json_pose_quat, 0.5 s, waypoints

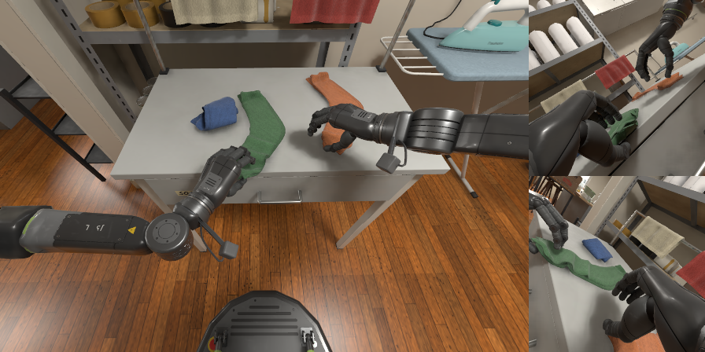R 527 -143 874, 30 34 -89, 58 67 45, 40, tips 15 19 125, 21 74 125, 4 75 125, -13 75 122, -27 77 109. L 454 43 841, 66 -37 -65, -56 33 -76, 38, tips 15 -20 124, 21 -72 125, 4 -74 125, -13 -73 122, -27 -78 110. Base. Head 0 46. Camera 154 -1 1251, 57 0 -82, 0 -100 0
{"right": {"position": [0.527, -0.143, 0.874], "rotation": [0.083, 0.340, 0.911, 0.218], "gripper": 0.040, "thumb": [0.015, 0.019, 0.125], "index": [0.021, 0.074, 0.125], "middle": [0.004, 0.075, 0.125], "ring": [-0.013, 0.075, 0.122], "little": [-0.027, 0.077, 0.109]}, "left": {"position": [0.454, 0.043, 0.841], "rotation": [0.213, -0.455, 0.786, -0.362], "gripper": 0.038, "thumb": [0.015, -0.020, 0.124], "index": [0.021, -0.072, 0.125], "middle": [0.004, -0.074, 0.125], "ring": [-0.013, -0.073, 0.122], "little": [-0.027, -0.078, 0.110]}, "base": [0.000, 0.000, 0.000], "head": [-0.001, 0.797]}

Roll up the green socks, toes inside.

{"right": {"thumb": [0.015, 0.020, 0.124], "index": [0.021, 0.075, 0.125], "ring": [-0.012, 0.075, 0.121]}, "left": {"position": [0.459, 0.043, 0.843], "rotation": [0.201, -0.460, 0.796, -0.339], "gripper": 0.024, "thumb": [0.015, -0.027, 0.124], "index": [0.021, -0.063, 0.125], "middle": [0.004, -0.066, 0.125], "ring": [-0.013, -0.061, 0.122], "little": [-0.027, -0.072, 0.110]}}
